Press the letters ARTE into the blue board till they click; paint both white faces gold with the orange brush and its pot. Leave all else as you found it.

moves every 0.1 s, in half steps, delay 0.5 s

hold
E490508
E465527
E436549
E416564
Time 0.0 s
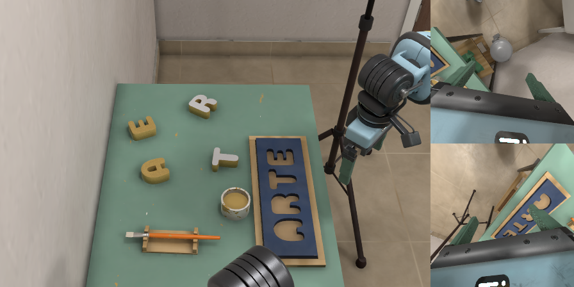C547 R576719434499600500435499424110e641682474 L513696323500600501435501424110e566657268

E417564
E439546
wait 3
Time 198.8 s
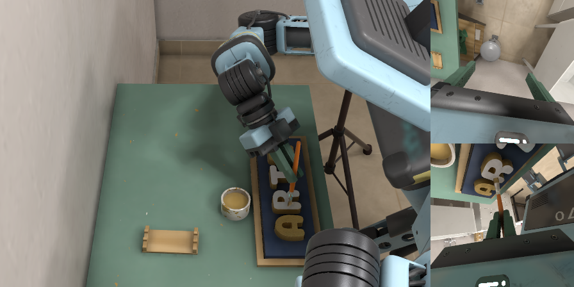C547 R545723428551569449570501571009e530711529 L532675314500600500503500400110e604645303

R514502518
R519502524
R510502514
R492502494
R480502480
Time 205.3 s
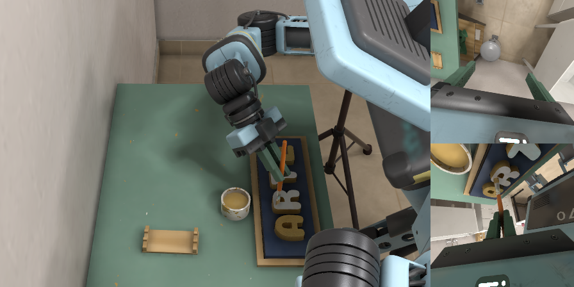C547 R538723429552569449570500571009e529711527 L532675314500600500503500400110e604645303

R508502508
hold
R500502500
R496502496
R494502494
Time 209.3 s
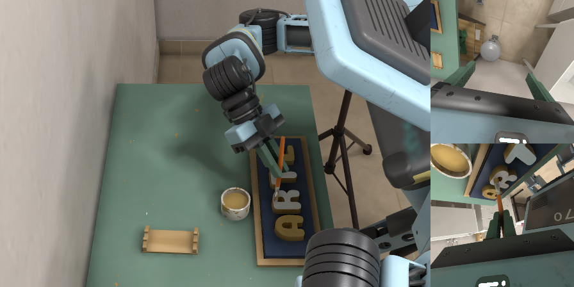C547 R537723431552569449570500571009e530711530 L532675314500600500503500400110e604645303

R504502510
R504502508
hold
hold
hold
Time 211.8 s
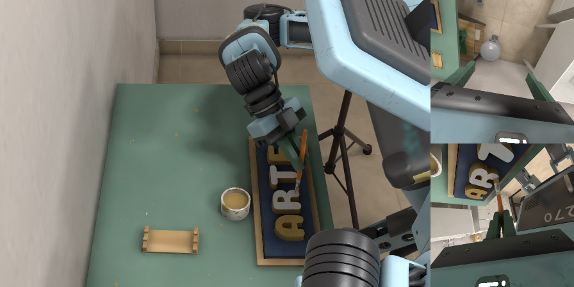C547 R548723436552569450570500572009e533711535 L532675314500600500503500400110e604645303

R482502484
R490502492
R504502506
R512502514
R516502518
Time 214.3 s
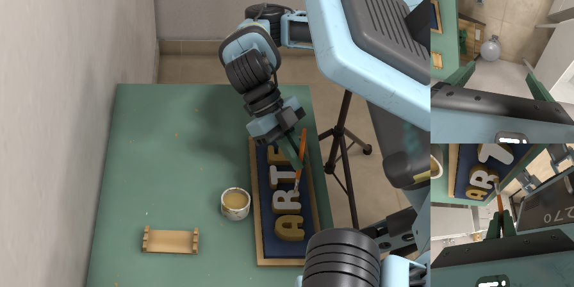C547 R547723436552568449570500572009e533712535 L532675315500600500503500400110e604645303

R516502516
R520502520
R520502520
R520502520
hold
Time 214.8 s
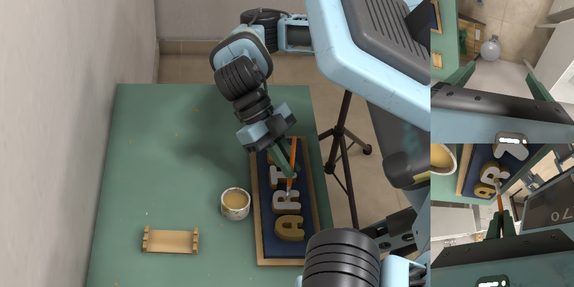C547 R543723431552568449570500572009e531711531 L532675314500600500503500400110e604645303

R498502498
R486502486
R480502480
R480502480
R480502480
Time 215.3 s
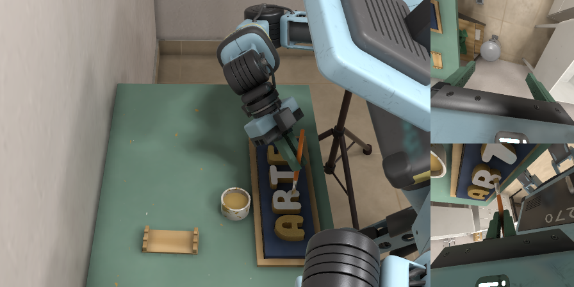C547 R548723436552568449570501571009e533712536 L532675314500600500503500400110e604645303

hold
R502502504
R514502514
R518502520
R518502520
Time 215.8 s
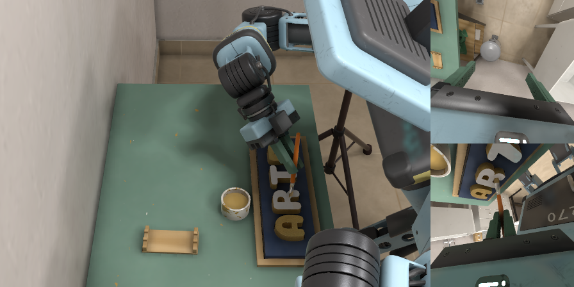C547 R544723433552568449570500572009e531711532 L532675314500600500503500400110e604645303

R518502518
R512502510
R498502498
R486502486
R480502482
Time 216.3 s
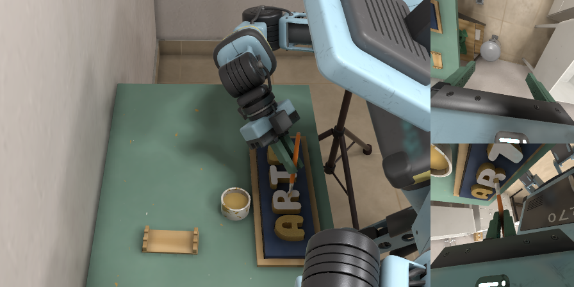C547 R545723434552569449570501571009e532712534 L532675314500600500503500400110e604645303

R480502480
R482502480
hold
R502502504
R512502514
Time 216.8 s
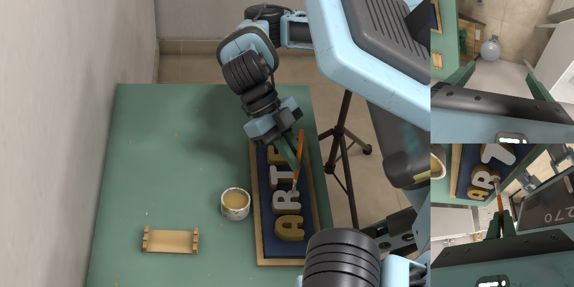C547 R546723436552568449570500572009e533712535 L532675314500600500503500400110e604645303

R516500518
R518500518
R516502516
hold
R496502498
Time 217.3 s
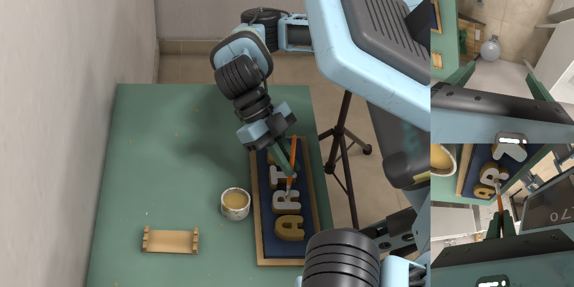C547 R543723433552568449570500572009e531712532 L532676314500600500503500400110e604645303

R488502488
R482502482
R484502486
R492502492
hold
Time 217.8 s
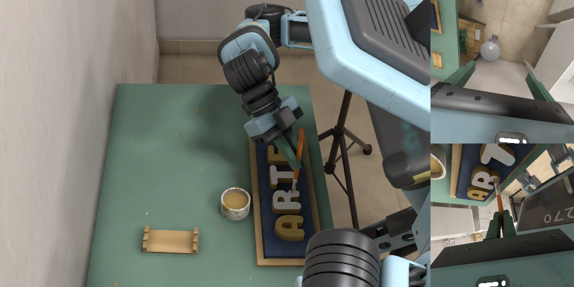C547 R547724437552568449570501571009e534712537 L532675314500600500503500400110e604645303

hold
hold
R494502494
R488502488
hold
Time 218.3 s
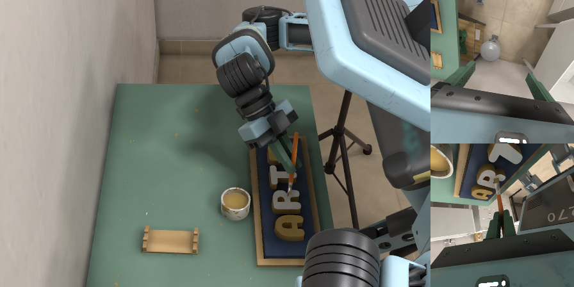C547 R544723434552568449570500572009e532712533 L532675314500600500503500400110e604645303

R502502502
R510502512
R514502516
R516502516
R516502516
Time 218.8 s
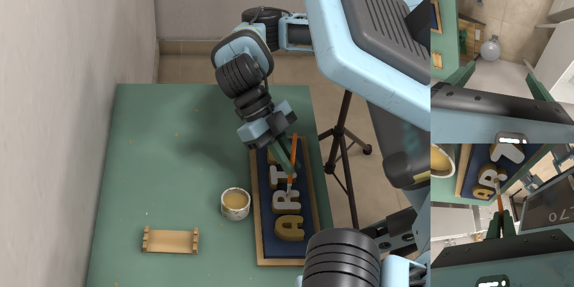C547 R543723433552568449570500572009e531712532 L532675314500600500503500400110e604645303

hold
R498502496
R488502488
R484502484
R484502482
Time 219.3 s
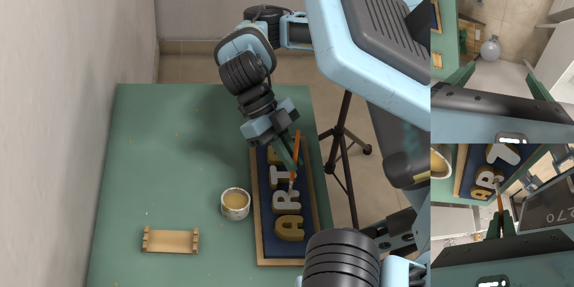C547 R545724436552568449570501571009e533712535 L532675314500600500503500400110e604645303

R484502482
R488502488
R496502498
R502502506
R506502510
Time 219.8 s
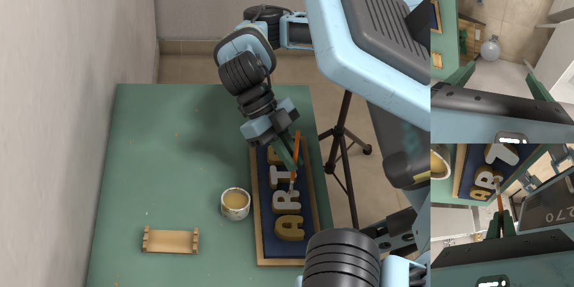C547 R545723435552568449570500572009e532712534 L532675314500600500503500400110e604645303

R502502508
R494502502
R488502498
R486502496
R490502498
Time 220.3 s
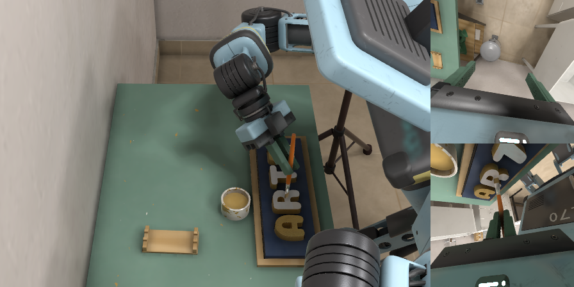C547 R543723433552568449570500571009e532712533 L532676314500600500503500400110e604645303

R498502504
R504502508
R506502510
R502502506
R494502498
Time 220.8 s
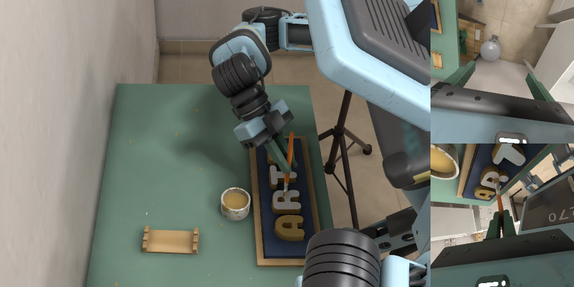C547 R542723434553568449570500572009e532712533 L532675314500600500503500400110e604645303

R488502492
R486502490
hold
R500502502
R506502508
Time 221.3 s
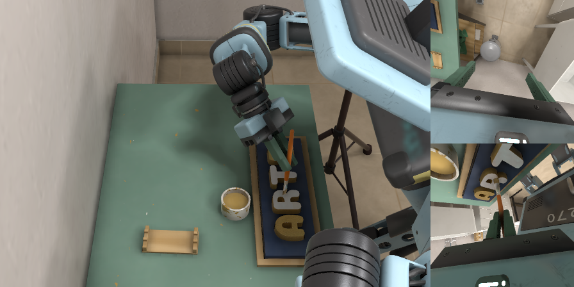C547 R542723435552568449570501571009e532712534 L532675314500600500503500400110e604645303

R510502512
R504502508
R494502496
R486502486
R482502482
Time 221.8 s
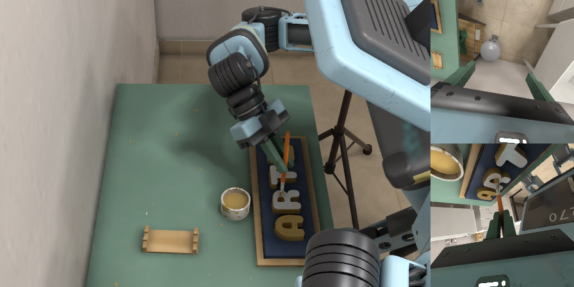C547 R540723435552568449570500571009e532712534 L532676314500600500503500400110e604645303

R482502484
R482502484
hold
R502502502
R512502512
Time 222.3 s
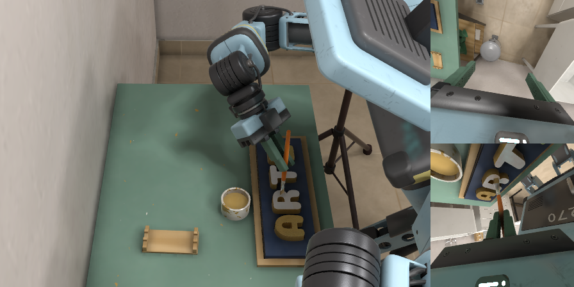C547 R540723434552568449570500572009e531711532 L532675314500600500503500400110e604645303

R516502516
R518500516
R518502516
hold
R496502496
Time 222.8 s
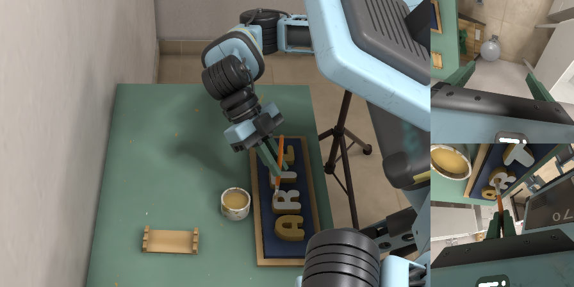C547 R537723432552568449570500572009e531711531 L532676314500600500503500400110e604645303

R486502486
R482502482
R482502484
R482502484
R490502492
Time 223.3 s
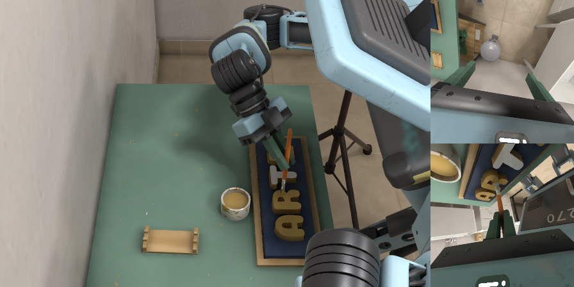C547 R541724436552568449570501571009e533712535 L532675314500600500503500400110e604645303

R506502506
R520502518
R523502525
R514502516
R496502498
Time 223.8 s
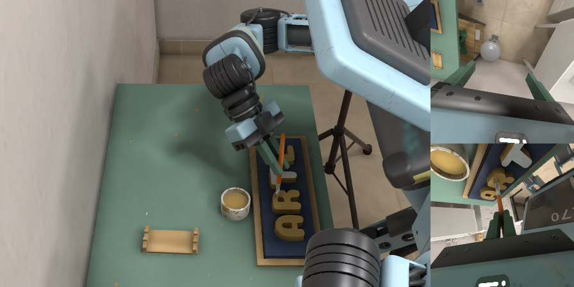C547 R537723433552568449570500572009e531711530 L532675314500600500503500400110e604645303

R486502486
R480502480
R482502484
hold
hold
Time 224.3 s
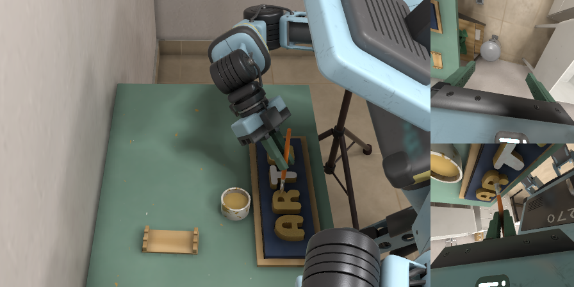C547 R541724436552569449570501571009e533712535 L532675314500600500503500400110e604645303

hold
R496496498500500500500
R488490498
R474484495
R458480493
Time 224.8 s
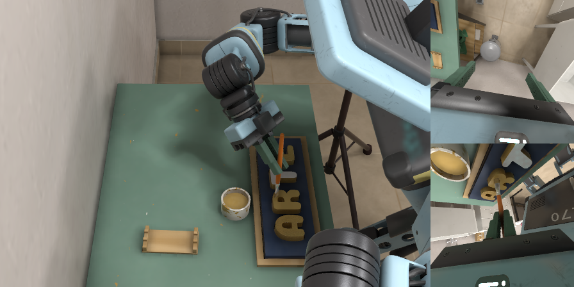C547 R537723433552568449570500572009e531711531 L532675314500600500503500400110e604645303

R442480491
R430484490
R436492490
R450500493
R468502495
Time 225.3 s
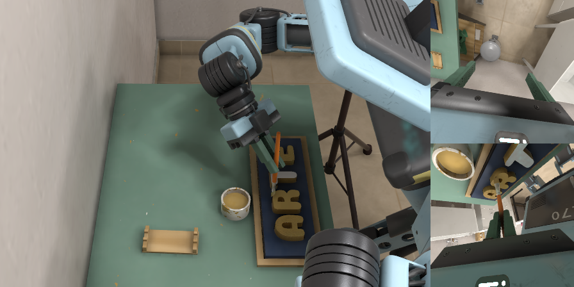C547 R533721432552568449570500572009e529709528 L532675314500600500503500400110e604645303

R484502498
R492502498
hold
R500502500
hold
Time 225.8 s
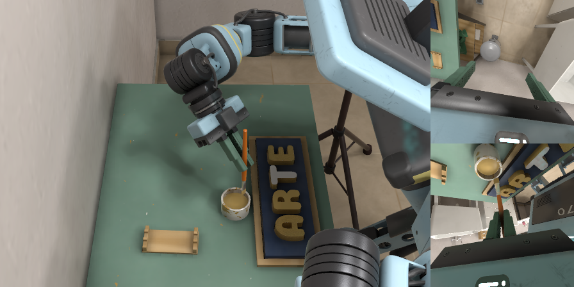C547 R518718430553568449570500572009e526706521 L532675314500600500503500400110e604645303

hold
hold
R500504500
R500512500500500502500
R500522502
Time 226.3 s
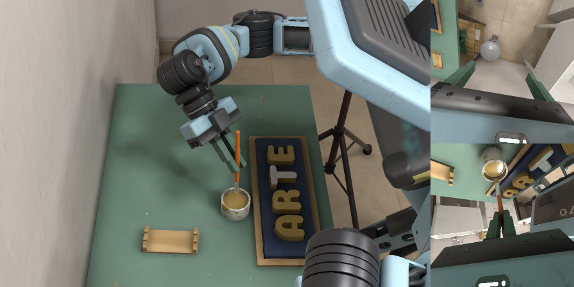C547 R516719430552568449570500572009e526706520 L532675314500600500503500400110e604645303

R500528502
R500532502502500500500
R502532502
R500526500
R500516500
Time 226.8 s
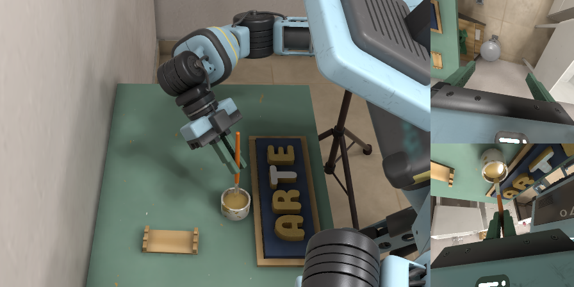C547 R516720430552569449570500572009e526707521 L532675314500600500503500400110e604645303

hold
R500500500
R500492500
R500484500
R500478500
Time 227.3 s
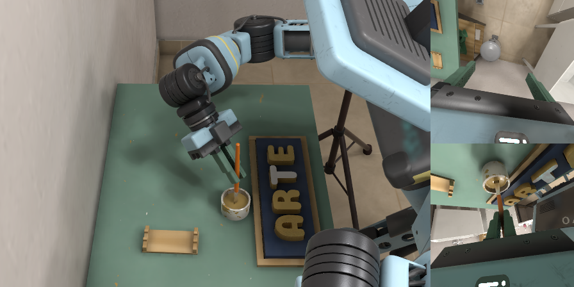C547 R516728430552569450570500572009e527710522 L532675314500600500503500400110e604645303

R504474502
R516470508
R532470517
R551474527
R571482538
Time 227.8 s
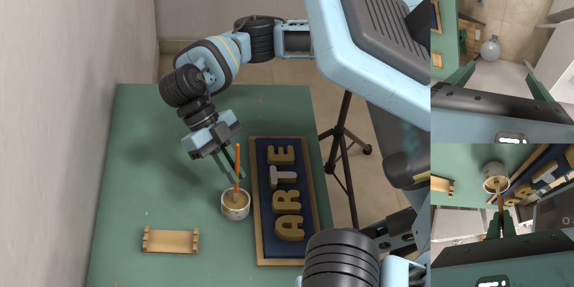C547 R516727430552569450570500572009e527710522 L532675314500600500503500400110e604645303

R583492544
R587500546
R579506542
R565512534
R543514523
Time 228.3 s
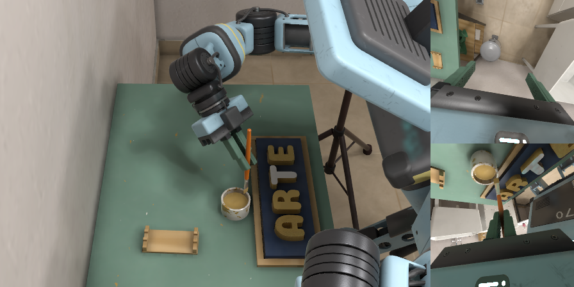C547 R523720434551570450570500572009e528707527 L532676314500600500503500400110e604645303

R524514515
R510510506
hold
R500502500
hold
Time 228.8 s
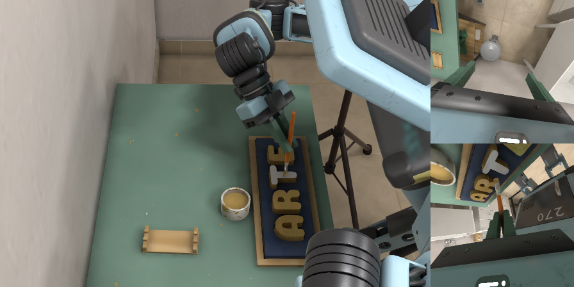C547 R544720445551570450570500571009e536709542 L532675314500600500503500400110e604645303

hold
hold
hold
R500502500
R500504502
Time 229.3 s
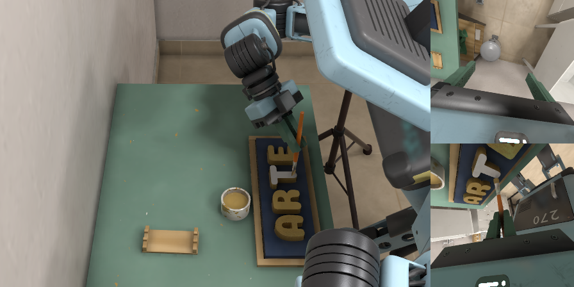C547 R548722447552569450570500572009e538711545 L532675314500600500503500400110e604645303

R500506502
hold
R502502500
hold
hold
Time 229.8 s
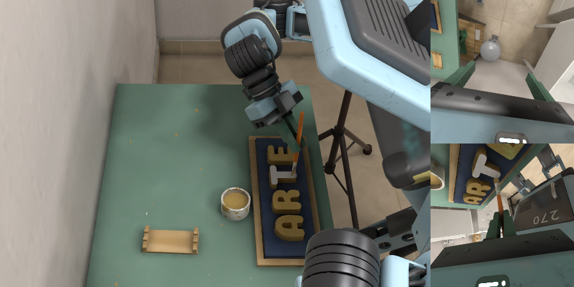C547 R548723447552569450570500572009e539711545 L532675314500600500503500400110e604645303

hold
R498502500
R500504500
hold
R500502500
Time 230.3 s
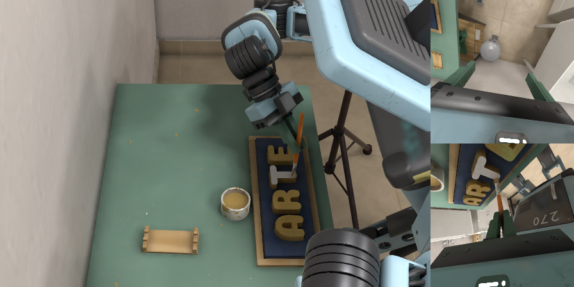C547 R548723447552569450570500572009e539711545 L532675314500600500503500400110e604645303

R500502500500500500500
hold
hold
hold
hold
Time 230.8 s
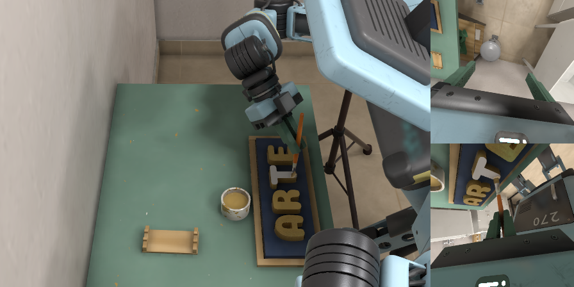C547 R548724447552569450570500572009e539711545 L532675314500600500503500400110e604645303

R498502498
R494502494
hold
R504502504
R512502512
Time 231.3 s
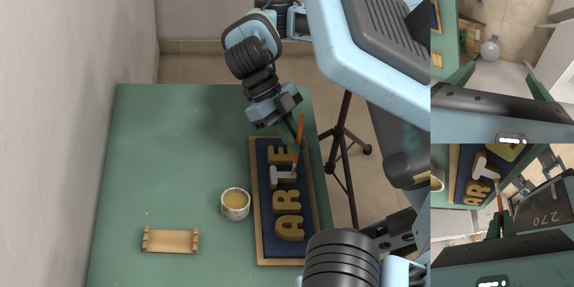C547 R548724447552569450570500572009e539711546 L532675314500600500503500400110e604645303

R514502516
hold
R496502496
R486502488
R482502484
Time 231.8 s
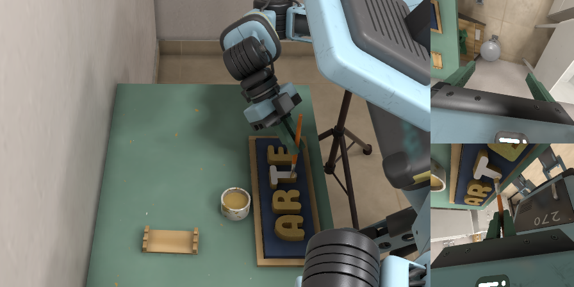C547 R547724447552569450570500572009e539711545 L532676314500600500503500400110e604645303

hold
R504502504
R514502514
R518502518
R510502510
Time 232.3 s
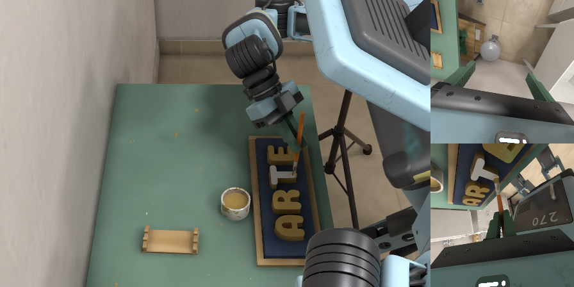C547 R548724448552569450570500572009e539711546 L532675314500600500503500400110e604645303

R494502496
R484502486
R480502482
hold
R504502504
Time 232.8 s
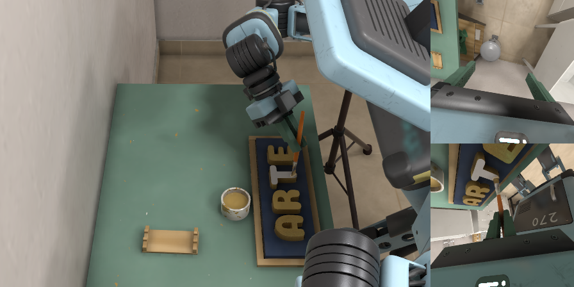C547 R549724449551569449570501571009e540711547 L532675314500600500503500400110e604645303

R514502516
R518502520
hold
R496502496
R484502486
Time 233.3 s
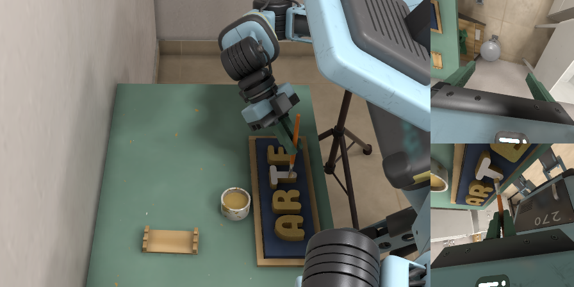C547 R546724447552569450570500572009e538711544 L532676314500600500503500400110e604645303

R480502480
R488502488
R504502504
R514502514
R518502520
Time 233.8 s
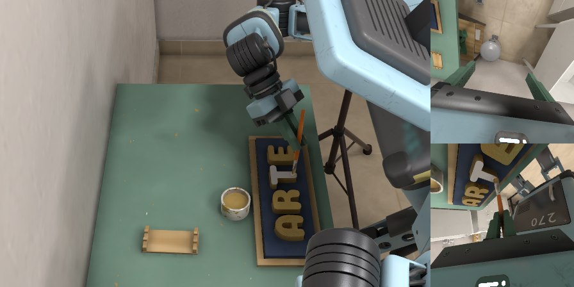C547 R548724449552569450570500572009e539711546 L532675314500600500503500400110e604645303

hold
R494502496
R484502484
R478502479
hold
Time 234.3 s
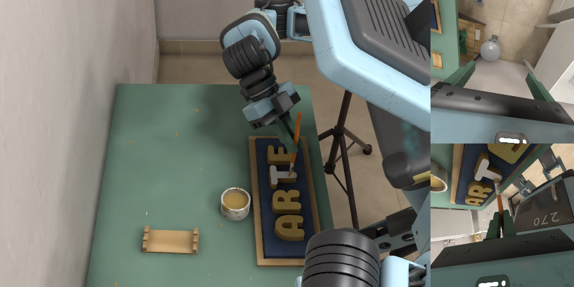C547 R547724448551569449570501571009e540711546 L532675314500600500503500400110e604645303

R504502504
R514502516
R520502520
R512502512
R494502496
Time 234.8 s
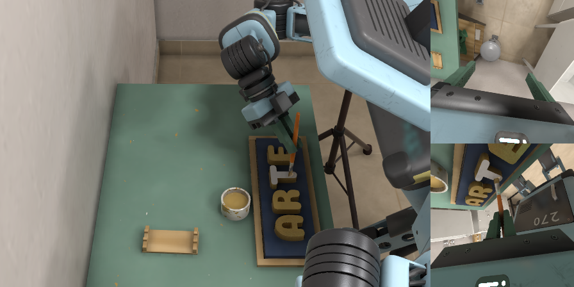C547 R545724447552569450570500572009e538711544 L532676314500600500503500400110e604645303

R480502484
R476502479
R486502488
R504502504
R516502516
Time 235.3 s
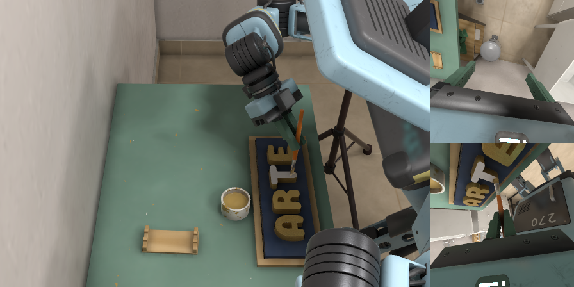C547 R548724450551569449570501571009e541711548 L532675314500600500503500400110e604645303

R519502522
hold
R494502494
R482502482
R477502477
